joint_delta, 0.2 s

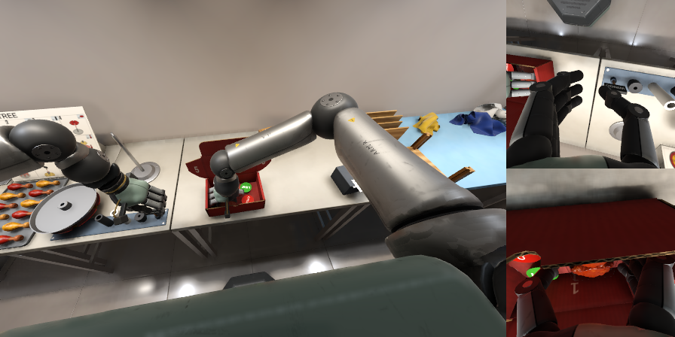R joints 89 5 -115 100 -61 -26 92, 494 49 26, 34 9 -94, -5 100 8, 90, tips 0 -55 146, 23 52 147, 0 53 147, -23 52 147. L joints 100 67 -102 127 -77 6 62, 413 274 151, 1 -16 -99, -3 99 -16, 24, tips 0 22 145, 23 -20 147, 0 -20 147, -23 -20 147. Torso joints 745. Base. Head -9 52. Camera 129 -9 664, 61 -9 -79, -15 -99 0

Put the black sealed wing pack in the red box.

R517504514517482512515501t500500500i500501500m500500500r500500500 L510503484478522531513501t500499500i500500500m500500500r500500500 T502 B500500500 E501500
